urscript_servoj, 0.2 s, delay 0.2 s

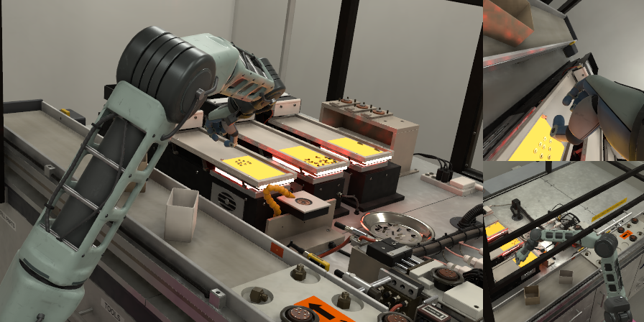R joints 19 24 44 90 27 52 -98, 863 195 176, 27 12 -95, -16 98 8, 11, tips 15 22 91, 15 56 91, 6 37 62, -8 34 55, -18 33 50. Camera -58 -862 644, 64 69 -34, 75 -65 11
servoj([0.3245, 0.4200, 0.7719, 1.5694, 0.4762, 0.9024, -1.7139])
rq_move(219)
set_thumb([0.015, 0.022, 0.091])
set_index([0.015, 0.056, 0.091])
set_middle([0.006, 0.037, 0.062])
set_ring([-0.008, 0.034, 0.055])
set_little([-0.018, 0.033, 0.050])

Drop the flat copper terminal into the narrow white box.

servoj([0.1976, 0.5252, 0.6800, 1.4295, 0.3546, 1.0854, -1.5099])
rq_move(217)
set_ring([-0.009, 0.034, 0.055])
